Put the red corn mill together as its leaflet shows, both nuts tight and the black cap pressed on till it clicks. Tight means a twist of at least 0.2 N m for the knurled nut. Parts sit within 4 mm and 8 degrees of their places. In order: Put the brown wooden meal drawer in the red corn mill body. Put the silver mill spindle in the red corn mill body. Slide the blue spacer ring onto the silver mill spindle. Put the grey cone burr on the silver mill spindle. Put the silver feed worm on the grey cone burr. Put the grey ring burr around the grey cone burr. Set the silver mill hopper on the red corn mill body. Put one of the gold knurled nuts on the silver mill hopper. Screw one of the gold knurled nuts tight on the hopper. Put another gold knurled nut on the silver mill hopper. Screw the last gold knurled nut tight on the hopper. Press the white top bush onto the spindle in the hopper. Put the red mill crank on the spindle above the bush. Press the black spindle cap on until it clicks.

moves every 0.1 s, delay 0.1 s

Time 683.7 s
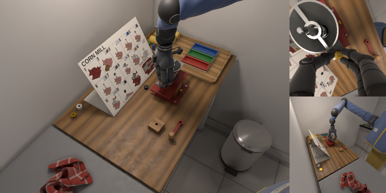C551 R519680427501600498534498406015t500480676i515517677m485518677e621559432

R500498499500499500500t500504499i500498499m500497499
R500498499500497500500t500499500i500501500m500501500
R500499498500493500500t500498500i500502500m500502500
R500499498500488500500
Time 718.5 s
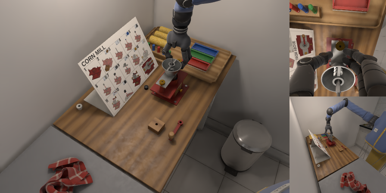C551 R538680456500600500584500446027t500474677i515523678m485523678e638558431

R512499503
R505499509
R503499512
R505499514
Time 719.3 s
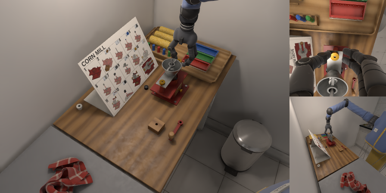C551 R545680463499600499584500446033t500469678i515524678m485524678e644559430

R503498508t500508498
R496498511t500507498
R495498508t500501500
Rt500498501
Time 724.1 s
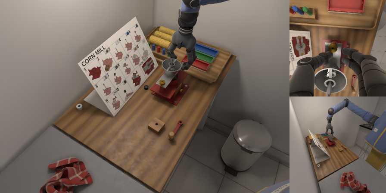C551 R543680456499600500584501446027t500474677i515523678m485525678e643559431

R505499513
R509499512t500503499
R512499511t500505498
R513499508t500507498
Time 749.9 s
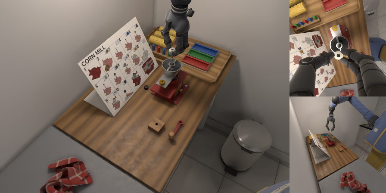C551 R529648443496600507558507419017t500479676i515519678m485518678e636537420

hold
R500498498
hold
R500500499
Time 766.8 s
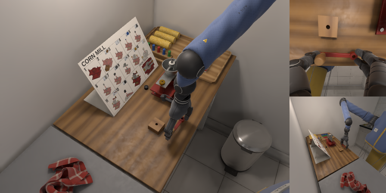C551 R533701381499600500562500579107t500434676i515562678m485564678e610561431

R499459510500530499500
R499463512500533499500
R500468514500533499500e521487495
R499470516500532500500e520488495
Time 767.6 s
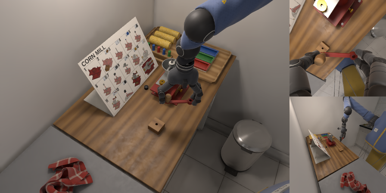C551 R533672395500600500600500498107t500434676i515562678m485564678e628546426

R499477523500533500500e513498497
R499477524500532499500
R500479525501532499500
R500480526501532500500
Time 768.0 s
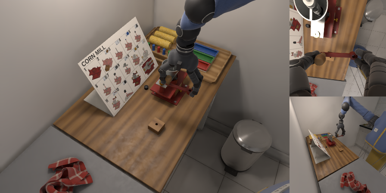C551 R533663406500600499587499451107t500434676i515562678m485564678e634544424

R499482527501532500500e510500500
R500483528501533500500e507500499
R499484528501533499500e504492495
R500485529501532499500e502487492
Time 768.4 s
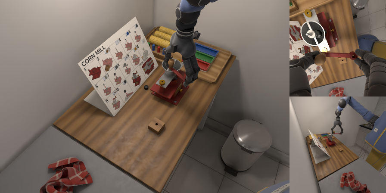C551 R533656418500600499553500415107t500434676i515562678m485564678e639544424

R500485529501532500500e502491495
R500487530501532500500e503500500
R500489532501532500500e501505503
R500490536501532500500e499507504
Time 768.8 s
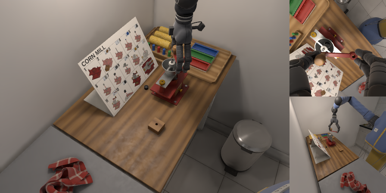C551 R534650432500600499507499400107t500434677i515562678m485564678e640540422

R499490539501531500500e495499500
R500493540501525500500e491492496
R500495538501517500500e490495498
R500501529501509500500
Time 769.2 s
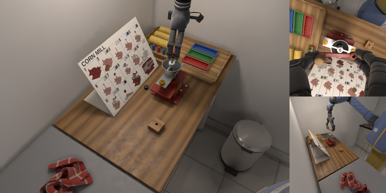C551 R534648449500600499466499406107t500434677i515562678m485564678e638539421

R500505519
R500504508
hold
R499497498501500500500
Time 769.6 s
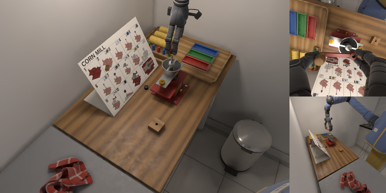C551 R534650457500600499462499408107t500434677i515562678m485564678e636540422

hold
R500500498501500500500
R502507497
R503513497501500500500
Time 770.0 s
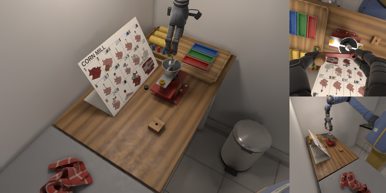C551 R534650456500600500461500408107t500434677i515562678m485564678e636540422

R502514497
R501511497
R500508498
R500507498
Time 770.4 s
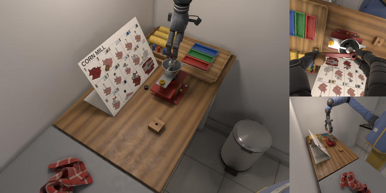C551 R535656456500600500462500408107t500434677i515562678m485564678e637544424

R500506498
R500506498e497502501
R500505499e496502501
R500505499e497505503
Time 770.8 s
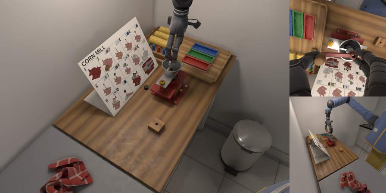C551 R535660456500600500461500408107t500434677i515562678m485564678e636545425

Re498505503
hold
hold
hold
hold
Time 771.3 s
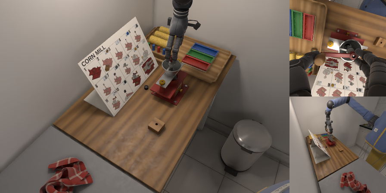C551 R535661456500600500461500408107t500433676i515562678m485564678e636545425

R497500499501495499500
R495500500501490500500
R495500500501490500500
R497500499501493500500
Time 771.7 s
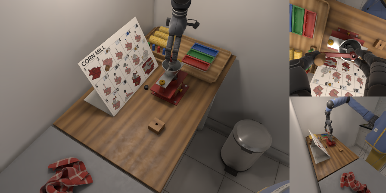C551 R534661456500600500470500405107t500433676i515562678m485564678e635545425

R499500498501499500500
R502500497501504500500
R505500496501508499500
R506500496501512499500
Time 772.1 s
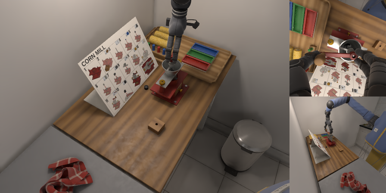C551 R534661456500600500468500405107t500433676i515562678m485564678e635545425

R506500497501513500500
R506500497501513500500
R505500497500510500500
R502500497500506500500i500491501m500492500
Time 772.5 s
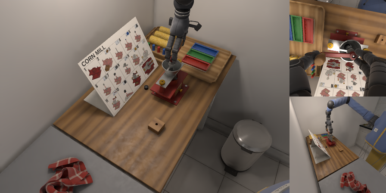C551 R536661455500600501453500412107t500433677i515562678m485564678e638547426

R499498499501501499500
R497498500501497499500e493498499
R495498500500492500500e493498499
R495498500500489500500e494499500
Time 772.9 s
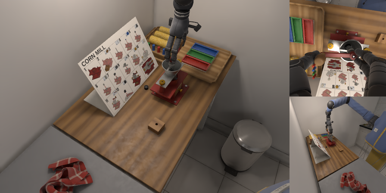C551 R536661456501600501453501412107t500433677i515562678m485564678e637546426

R497498500500492500500e496500501
hold
R500498498
hold
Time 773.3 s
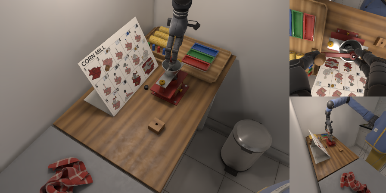C551 R535661456500600500462500408107t500433677i515562678m485563678e636545425

hold
R500501499
R500504499
R500505498
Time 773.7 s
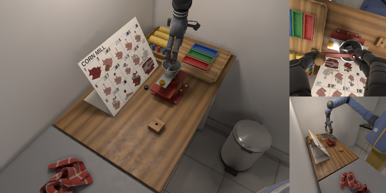C551 R535662456500600500462501408107t500433677i515562678m485563678e636546425

R500504498500501500500
R502502497501505500500
R503500497501510500500
R504498496500512500500
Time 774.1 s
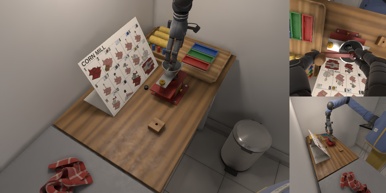C551 R536664456500600501457501410107t500433677i515562678m485563678e636547426

R504498496500511500500
R502498497501507500500
hold
R499498499500500500500
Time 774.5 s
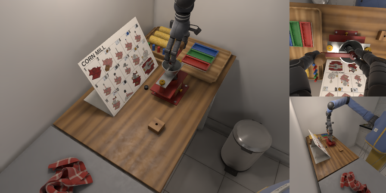C551 R537664455500600501445501416107t500433677i515562678m485563678e638549427

hold
hold
R500498498t500506501i500494500m500495500
Rt500502500i500498500m500498500
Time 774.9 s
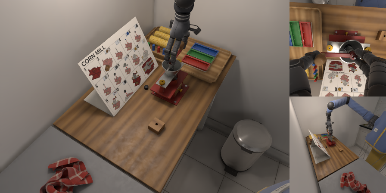C551 R537664455500600500446501416107t500433677i515562678m485563678e638549427

Rt500499500i500501500m500501500
Rt500498500i500502500m500502500
Rt500497500i500503500m500503500
Rt500496500i500504500m500504500
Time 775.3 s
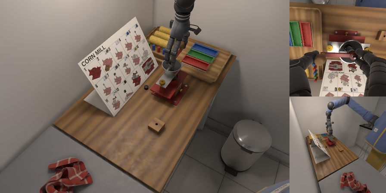C551 R537664455500600501446501416111t500431676i515564678m485566678e638549427

Rt500494500i500508500m500506500
Rt500495500i500506500
Rt500499500m500502500
hold
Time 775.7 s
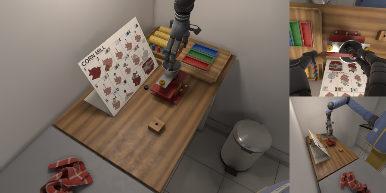C551 R537664455500600501446501416122t500426676i515571678m485571678e638549427

Rt500502500
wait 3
Rt500504500i500496500m500496500
Rt500505500i500495500
Rm500495500
Rt500498500i500495500m500495500
Ri500495500m500495500
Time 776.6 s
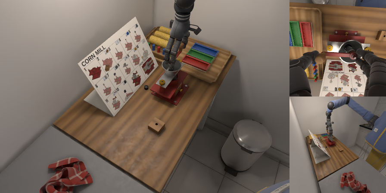C551 R537664455500600501446501416114t500431676i515567678m485567678e638549427

Ri500495500m500495500
Ri500495500m500495500
Ri500495500m500499500
Rt500507501i500499500m500499500
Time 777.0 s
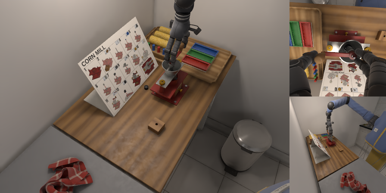C551 R537664455500600501446501416113t500427676i515562678m485562678e638549427

Rt500511501i500498500m500497500
Rt500513501i500495500m500494500
R500498498500502500500t500510501i500493501m500493501
R501499498499504500500t500508501m500492501
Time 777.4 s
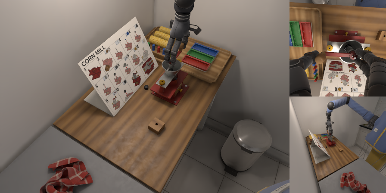C551 R537664455500600501445501416109t500431676i515563678m485563678e638549427

R501499498
R500499498500501500500t500506501i500494500m500494500
R500499498t500502500i500498500m500498500
Rt500499500i500501500m500501500
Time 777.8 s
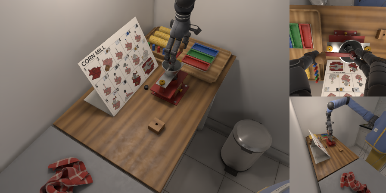C551 R537664455500600500442500418109t500431676i515562678m485563678e639549427

Rt500498500i500503500m500503500
Rt500497500i500504500m500504500
Rt500497500i500505500m500505500
Rt500496500i500507500m500506500
Rt500498500i500505500
Rt500501501
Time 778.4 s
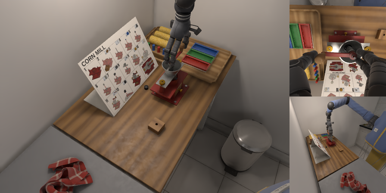C551 R537664455500600500442500418120t500426676i515569678m485569678e639549427

hold
Rt500502500
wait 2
R500489499e499495497
R500478499e500490494
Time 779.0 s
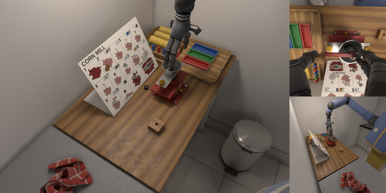C551 R537664455500600500442500418121t500427677i515571678m485571678e639549427

R499468498e501487493
R498466497t500504500i500497500m500497500e499487493
R492475496t500512500i500489500m500489500
R483489495i500489500m500489500
